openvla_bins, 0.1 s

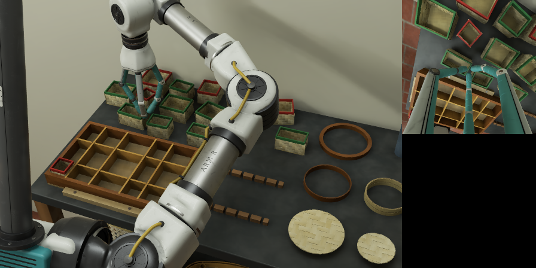R -142 -57 1392, 4 75 66, 89 27 -36, 10, tips 0 -11 200, 10 6 199, -10 5 199. Base. Camera 920, -4 -75 -66

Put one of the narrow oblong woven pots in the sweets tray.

128 129 128 128 128 128 3 128 130 128 126 127 128 130 127 128 128 128 128
